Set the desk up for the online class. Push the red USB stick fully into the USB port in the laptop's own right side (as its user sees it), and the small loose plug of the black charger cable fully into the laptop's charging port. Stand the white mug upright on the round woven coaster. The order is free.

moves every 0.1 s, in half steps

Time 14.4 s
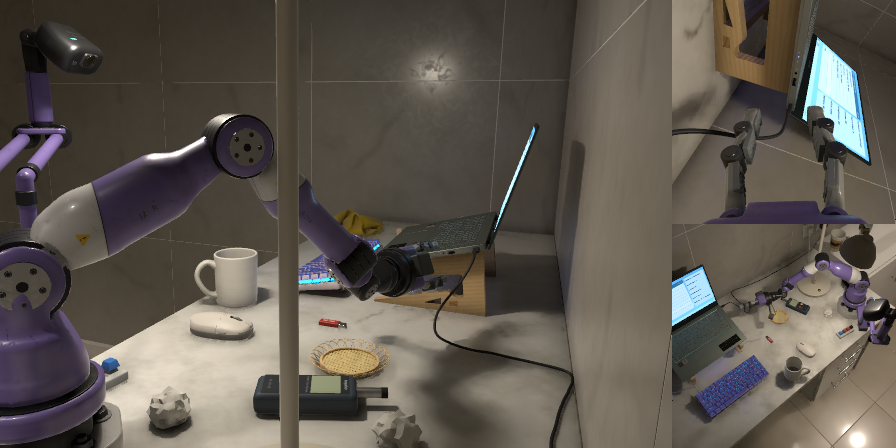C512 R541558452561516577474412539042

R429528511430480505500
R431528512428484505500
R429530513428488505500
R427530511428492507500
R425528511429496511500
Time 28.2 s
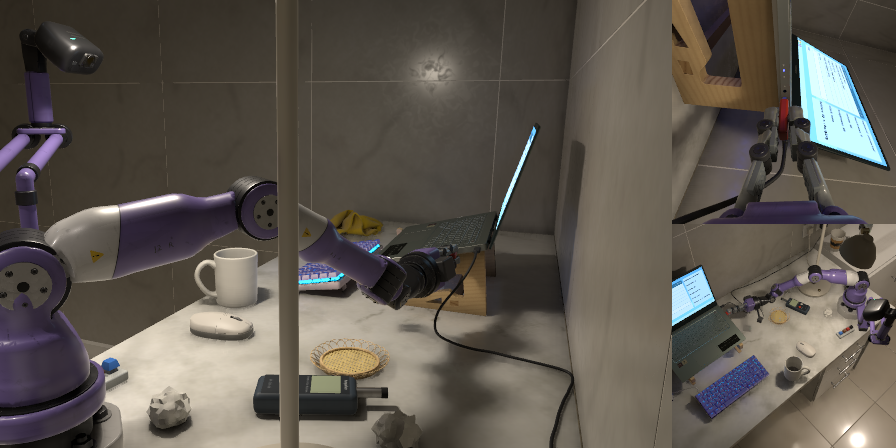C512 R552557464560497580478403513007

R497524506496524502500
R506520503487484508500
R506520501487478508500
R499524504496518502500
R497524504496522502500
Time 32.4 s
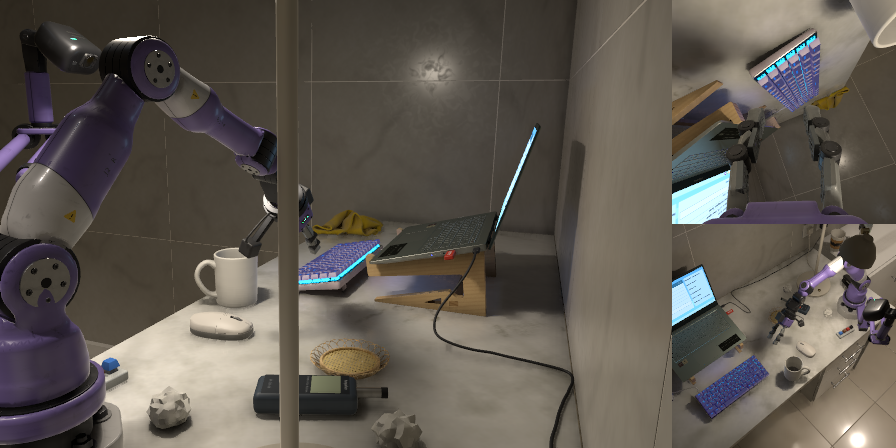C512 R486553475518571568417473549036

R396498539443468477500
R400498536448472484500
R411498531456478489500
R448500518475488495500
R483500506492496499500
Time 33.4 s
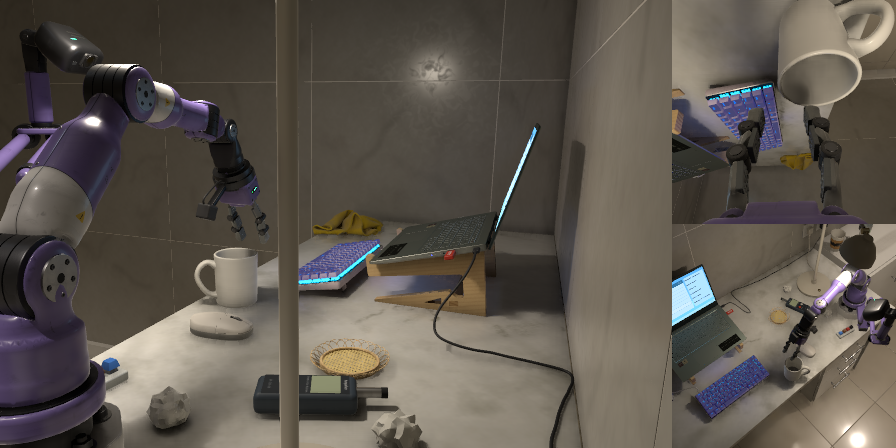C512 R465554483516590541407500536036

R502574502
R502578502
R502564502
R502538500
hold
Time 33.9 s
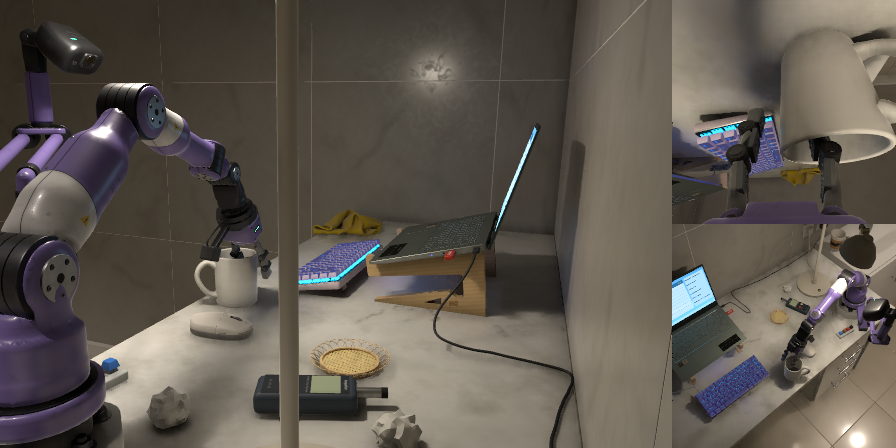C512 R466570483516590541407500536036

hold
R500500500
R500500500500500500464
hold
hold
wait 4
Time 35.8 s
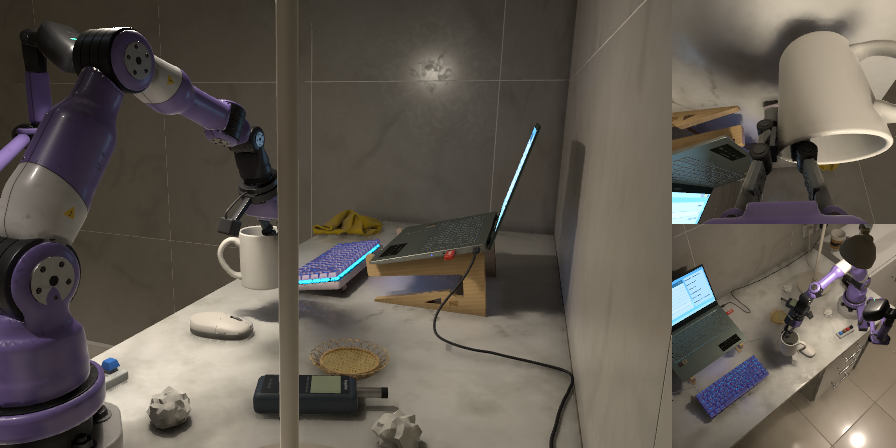C512 R481555462521590539411500546007

R564500414498514500500
R564502414500514500500
R564502414500514500500
R566502413498514500500
R566502413498516500500
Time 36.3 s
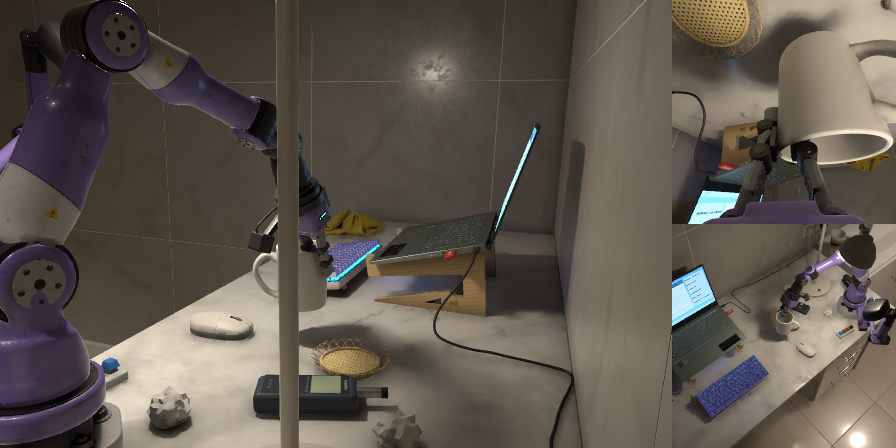C512 R499555438525590536418500557007

R564500414500516500500
R564502414500514500500
R560506418500514500500
R547526436500510500500
R531544458498508500500
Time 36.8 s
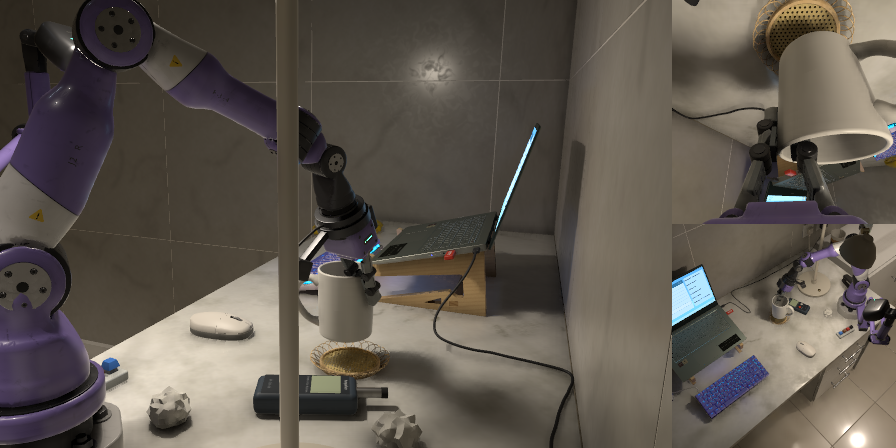C512 R514559418529590533425500566007

R516532480
hold
hold
hold
R498514500
R496528502
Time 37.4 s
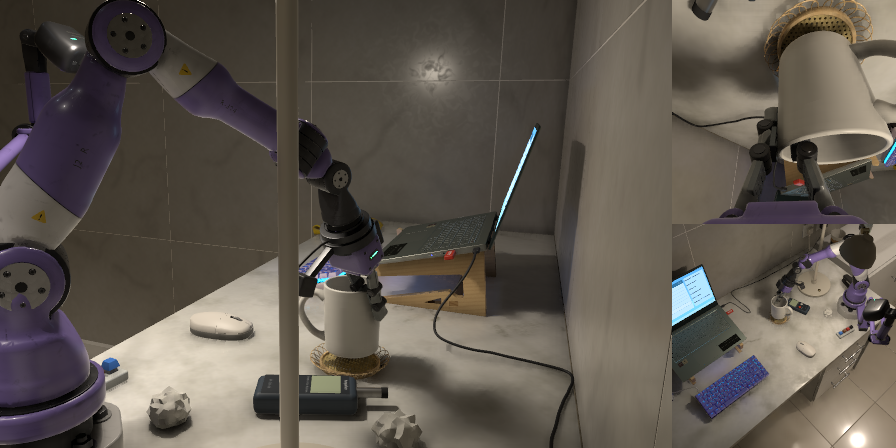C512 R515564417530590532426501567007

R496528502
R498520502
hold
hold
R500502500500500500523
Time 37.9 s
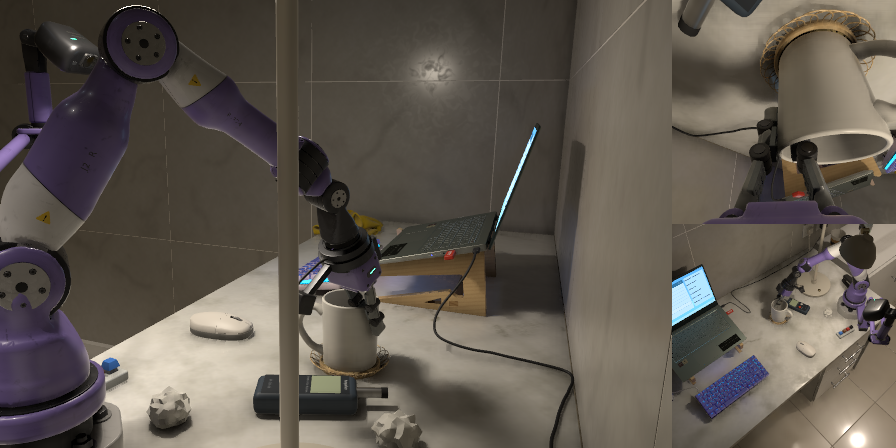C512 R515568417529590532426500567007

hold
hold
hold
hold
hold
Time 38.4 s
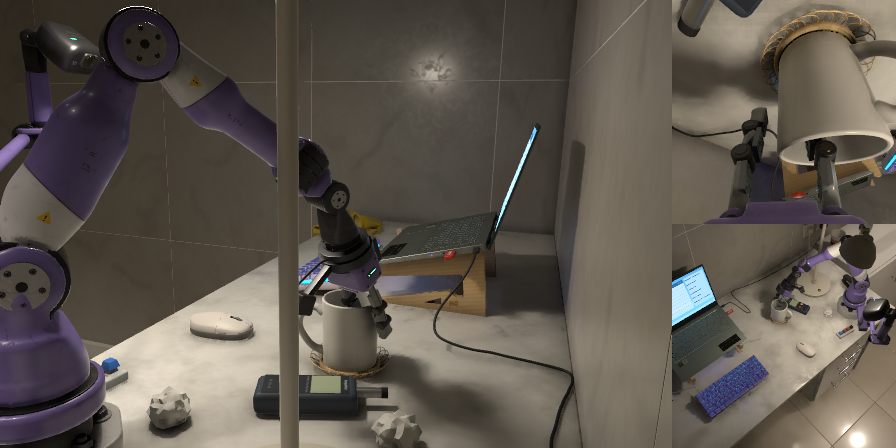C512 R515568417529590532426500567030

R500496500
R500468500
R498436498
R493420491
R484418482
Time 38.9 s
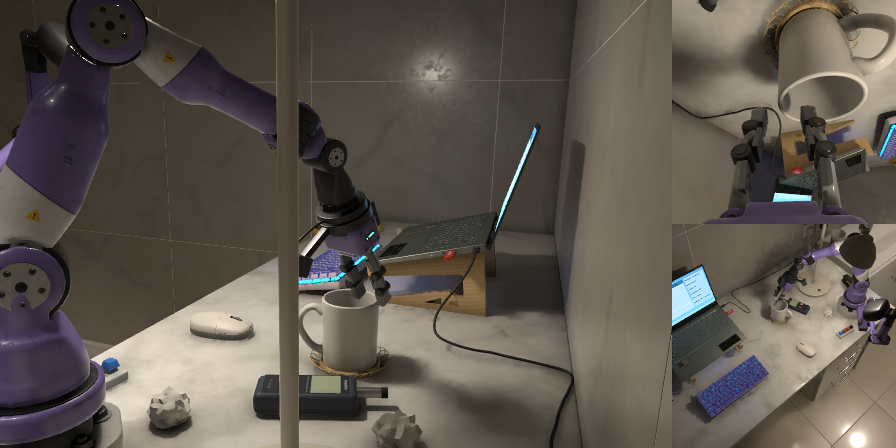C512 R514554416530590532426500567030

R470424467
R460440455
R472468469
hold
R498500498
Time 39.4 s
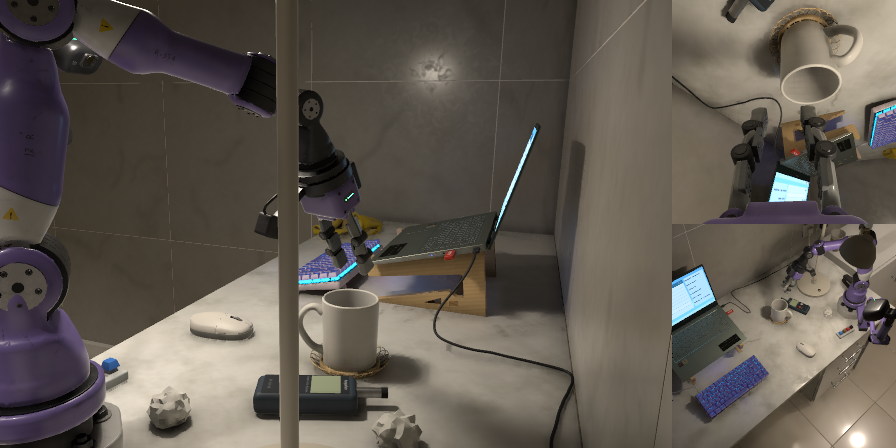C512 R507544409530590532426500567030

hold
R500500500
hold
hold
hold
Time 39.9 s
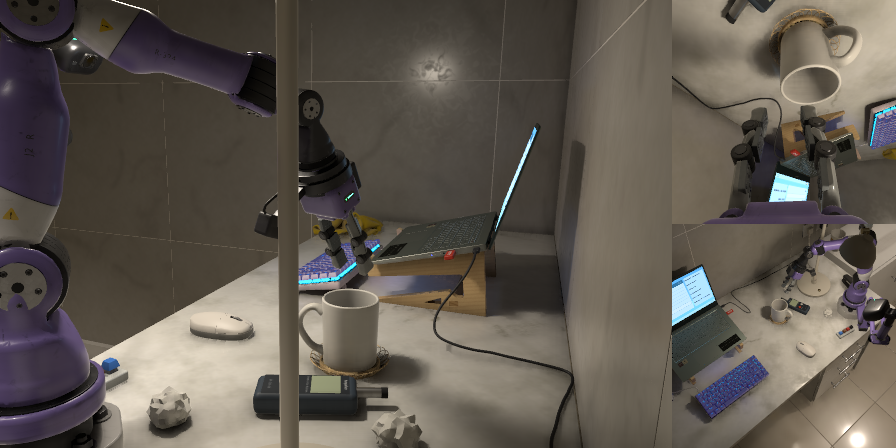C512 R507543409529590532426500567030

hold
hold
hold
hold
hold
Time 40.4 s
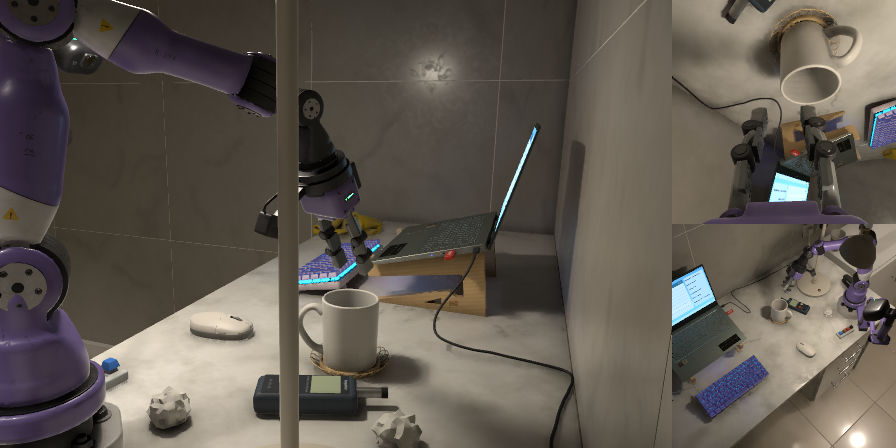C512 R507543409529590532426500567030

done
